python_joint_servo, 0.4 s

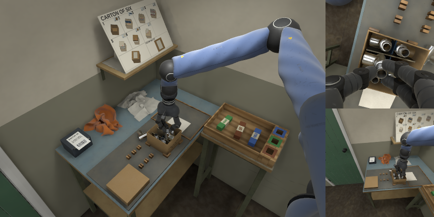R joints 107 43 -122 104 -68 6 120, 761 -301 150, 1 -1 -100, 87 49 1, 7, tips 0 -16 176, 15 13 178, -15 14 178. Torso joints 752. Base. Camera 147 194 988, 60 -45 -67, -60 -80 0
arm.servo_j([1.874, 0.752, -2.129, 1.817, -1.181, 0.108, 2.090])
arm.gripper.move(0.007)
arm.move_thumb(0.000, -0.016, 0.176)
arm.move_index(0.015, 0.013, 0.178)
arm.move_middle(-0.015, 0.014, 0.178)
torso.move(0.752)
base.move(0.000, 0.000, 0.000)

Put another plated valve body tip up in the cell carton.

arm.servo_j([1.828, 0.743, -2.151, 1.802, -1.132, 0.068, 2.086])
arm.gripper.move(0.000)
arm.move_thumb(0.000, -0.004, 0.170)
arm.move_index(0.015, 0.002, 0.174)
arm.move_middle(-0.015, 0.005, 0.174)
